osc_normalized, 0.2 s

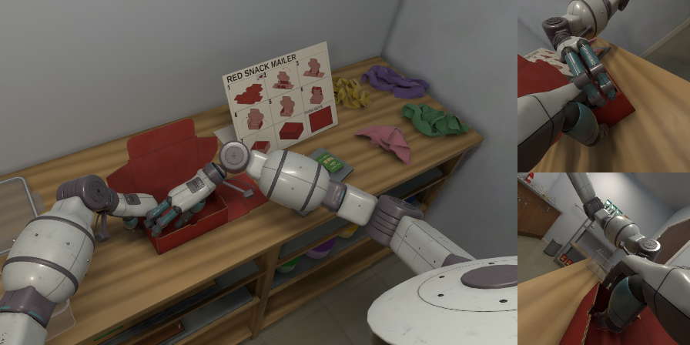R 740 84 70, 6 49 -87, -16 86 48, 62, tips 21 21 153, 28 105 154, 4 103 154. L 790 140 29, 9 -1 -100, -3 100 -1, 3, tips 22 -57 149, 29 -80 155, 5 -80 156. Base. Camera 115 306 1034, 52 -41 -75, -53 -84 10

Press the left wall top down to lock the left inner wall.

[-0.001, -0.004, -0.006, -0.007, 0.008, 0.005, 0.19, 0.000, 0.000, 0.000, -0.002, -0.020, -0.003, 0.001, -0.019, 0.000, 0.003, 0.000, -0.026, 0.012, 0.004, -0.006, 1.00, -0.010, 0.025, 0.015, 0.001, 0.013, -0.008, 0.002, 0.018, -0.010, 0.000, 0.000, 0.000]
